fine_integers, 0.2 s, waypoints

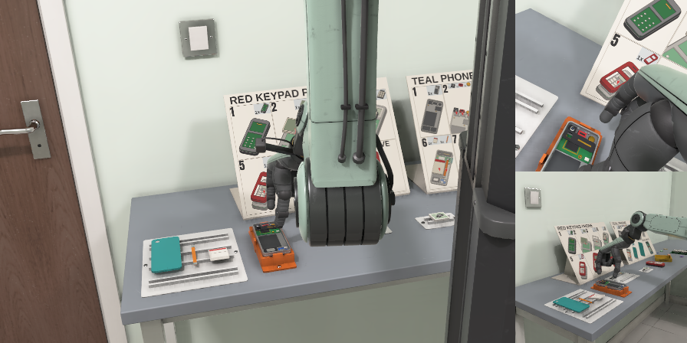R 261 -393 870, 18 9 -98, 42 -91 0, 42, tips 19 14 149, 20 97 150, 8 52 89, -13 48 79. Base. Camera 8 562 1350, 27 -89 -37, -96 -26 -6
26148,-39264,87035,-30057,-6655,-3099,4162,1939,1422,14885,1969,9745,14980,809,5242,8927,-1297,4816,7914,0,0,0

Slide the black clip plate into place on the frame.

26079,-39477,87028,-30346,-5764,-3234,4177,1934,1435,14886,1971,9743,14981,810,5297,8879,-1295,4816,7925,8,0,-1
